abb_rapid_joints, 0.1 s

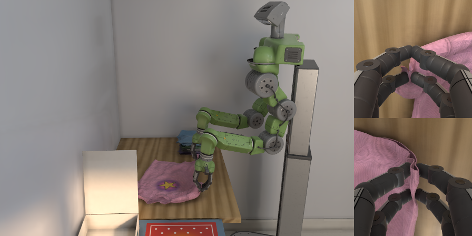R joints -35 -17 43 82 135 123 -25, 409 17 74, 13 5 -99, -95 -28 -14, 0, tips 20 -6 148, 18 9 148, -18 8 148, -18 -6 148. L joints 29 -42 43 104 43 -121 -151, 321 321 75, 14 5 -99, 95 28 14, 0, tips 19 3 147, 18 -6 148, -18 -11 145, -18 4 146. Torso joints 781. Base. Camera 31 1677 910, 27 -90 -33, -96 -28 -1
T_ROB_R: MoveAbsJ [-34.8,-17.4,42.5,81.8,135.1,122.9,-25.0], vmax, fine, tool0;
T_ROB_R: g_MoveTo 0.0;
T_ROB_R: Set_thumb [20.0,-6.1,147.6];
T_ROB_R: Set_index [18.4,8.8,148.4];
T_ROB_R: Set_middle [-18.4,8.0,148.3];
T_ROB_R: Set_ring [-18.4,-6.4,148.1];
T_ROB_L: MoveAbsJ [29.1,-41.6,43.3,104.3,43.1,-120.8,-150.8], vmax, fine, tool0;
T_ROB_L: g_MoveTo 0.0;
T_ROB_L: Set_thumb [18.7,3.3,146.8];
T_ROB_L: Set_index [18.4,-5.8,148.1];
T_ROB_L: Set_middle [-18.4,-11.3,145.3];
T_ROB_L: Set_ring [-18.4,4.0,145.9];
Set_torso [781.0];
Set_base [0.0,0.0,0.0];

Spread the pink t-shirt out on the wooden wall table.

T_ROB_R: MoveAbsJ [-32.7,-16.8,42.4,81.2,135.3,122.4,-26.3], vmax, fine, tool0;
T_ROB_R: Set_thumb [18.5,23.5,128.4];
T_ROB_R: Set_index [18.4,-33.7,118.3];
T_ROB_R: Set_middle [-18.4,-33.5,118.9];
T_ROB_R: Set_ring [-18.4,34.7,117.9];
T_ROB_L: MoveAbsJ [25.3,-40.2,43.9,102.3,42.6,-121.0,-147.5], vmax, fine, tool0;
T_ROB_L: Set_thumb [18.6,-23.7,129.3];
T_ROB_L: Set_index [18.4,35.0,118.3];
T_ROB_L: Set_middle [-18.4,23.6,123.6];
T_ROB_L: Set_ring [-18.4,-29.9,121.1];
Set_base [-9.5,4.8,0.5];
